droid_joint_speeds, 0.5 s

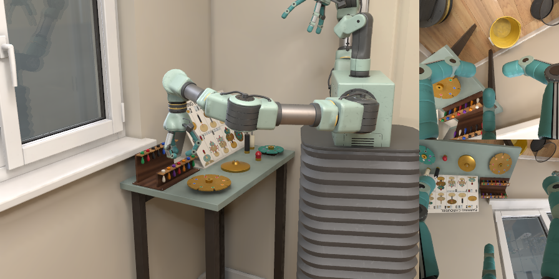R joints 3 146 74 101 -79 131 154, 206 -161 616, 42 0 -91, 65 70 30, 142, tips 0 -82 147, 71 41 147, -71 41 147. L joints 95 28 -83 70 -133 125 65, 600 201 222, 0 0 -100, 41 91 0, 39, tips 0 27 133, 24 -13 133, -23 -14 133. Torso joints 393. Base. Camera 250 1723 729, 16 -95 -28, -99 -16 -2

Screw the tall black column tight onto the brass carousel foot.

[0.00, 0.00, 0.00, 0.00, 0.00, 0.00, 0.00, 0.00, 0.000, 0.000, 0.000, 0.000, 0.000, 0.000, 0.000, 0.000, 0.000, 0.00, 0.00, 0.00, 0.01, 0.00, 0.00, 0.00, 0.73, 0.000, 0.000, 0.000, 0.000, 0.000, 0.000, 0.000, 0.000, 0.000, 0.000, 0.000, 0.011, -0.093]
